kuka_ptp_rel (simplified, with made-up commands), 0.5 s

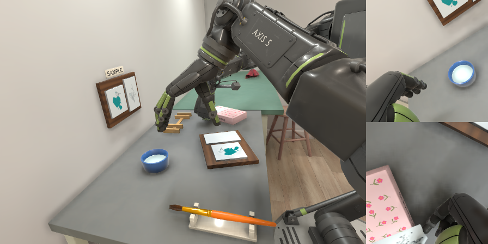R joints 71 38 -81 97 -126 102 156, 476 -273 33, 0 -86 -52, 26 50 -83, 8, tips 15 30 124, 15 63 125, 6 44 74, -10 40 66, -21 39 60. L joints 70 41 -55 116 50 -98 58, 498 162 173, 0 0 -100, -100 0 0, 96, tips 15 12 123, 21 -106 124, 4 -106 125, -13 -107 122, -28 -104 102. Torso joints 282. Base. Camera 433 568 341, 18 -91 -38, -98 -15 -11

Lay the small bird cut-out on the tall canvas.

R: PTP_REL {A1 0.10, A2 0.18, A3 0.13, A4 0.42, A5 0.15, A6 0.29, A7 0.10}
R: GRIP(1.4)
R: SET_thumb({thumb_x 0.0, thumb_y 4.7, thumb_z 0.2})
R: SET_index({index_x 0.2, index_y -3.9, index_z 0.0})
